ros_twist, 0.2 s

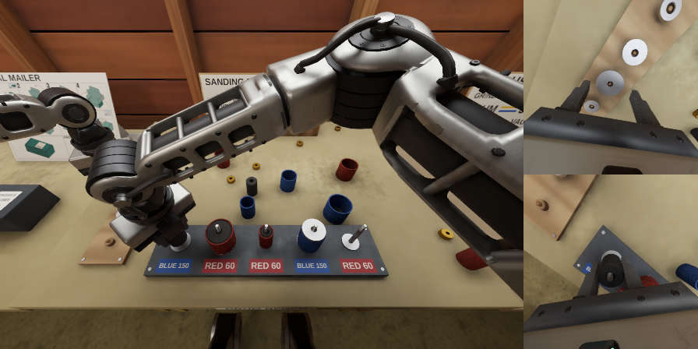R 282 187 904, 10 13 -99, 79 -61 0, 38. L 421 349 901, 0 0 -100, 39 -92 0, 72. Base. Head 0 47. Camera 120 0 1259, 68 0 -73, 0 -100 0

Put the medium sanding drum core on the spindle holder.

right_twist: {linear: {x: -0.003, y: 0.002, z: -0.052}, angular: {x: -0.02, y: 0.00, z: 0.00}}
right_gripper: {position: 0.050}
left_twist: {linear: {x: 0.000, y: 0.006, z: -0.071}, angular: {x: 0.00, y: 0.00, z: 0.00}}
left_gripper: {position: 0.072}
cmd_vel: {linear: {x: 0.000, y: 0.000}, angular: {z: 0.00}}
head: {pan: 0.00, tilt: 0.00}
